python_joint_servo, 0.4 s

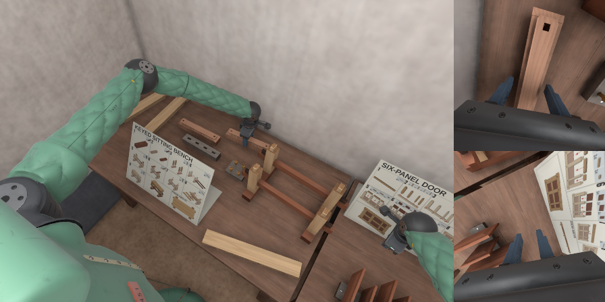R joints 96 53 -122 94 -94 56 132, 823 -410 202, 14 0 -99, 99 0 14, 29. L joints 82 33 -122 69 97 -54 -38, 893 300 38, -1 0 -100, -96 -28 1, 64. Torso joints 872. Base. Camera 234 -222 1193, 38 40 -83, 71 -70 -1
right.servo_j([1.679, 0.933, -2.135, 1.637, -1.643, 0.977, 2.302])
right.gripper.move(0.029)
left.servo_j([1.432, 0.571, -2.121, 1.199, 1.698, -0.947, -0.664])
left.gripper.move(0.064)
torso.move(0.872)
base.move(0.000, 0.000, 0.000)

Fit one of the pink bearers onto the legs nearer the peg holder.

right.servo_j([1.678, 0.932, -2.135, 1.636, -1.644, 0.975, 2.303])
left.servo_j([1.407, 0.552, -2.129, 1.166, 1.704, -0.923, -0.675])
torso.move(0.874)
